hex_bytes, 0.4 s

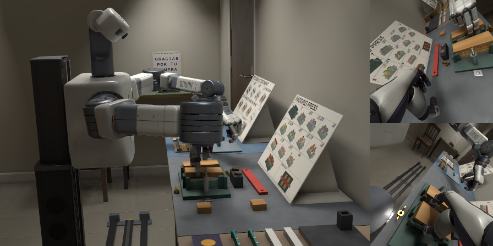R 25 458 1410, -2 100 1, -7 -1 100, 45, tips 15 16 124, 24 76 125, 6 76 125, -10 43 56, -22 42 50. L 148 440 1681, 0 100 -1, -56 0 83, 17, tips 17 -24 106, 17 -70 108, 6 -43 75, -10 -41 66, -21 -39 60. Base. Camera 1328, -1 21 98, 100 3 0

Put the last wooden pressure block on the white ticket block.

80A80381F7FE7C7800B03800800800800800800800800800800800800800800800800800800800800800D2B800800800800800800800800800800800800800800800800800800
